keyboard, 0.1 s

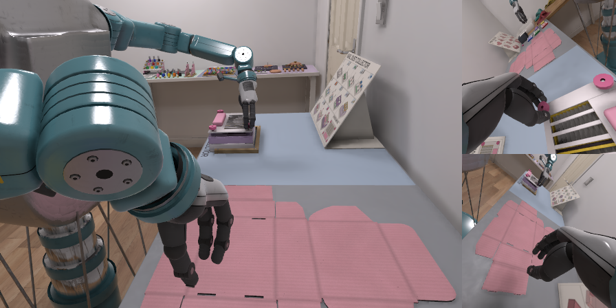R -49 252 287, 0 100 0, 45 0 89, 26, tips 15 26 124, 24 67 126, 6 67 125. L 37 322 1017, 0 100 -1, -16 1 99, 17, tips 14 -29 125, 25 -61 126, 7 -61 125. Base. Camera 418, -2 39 92, 100 6 0

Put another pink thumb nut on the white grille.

L> x15
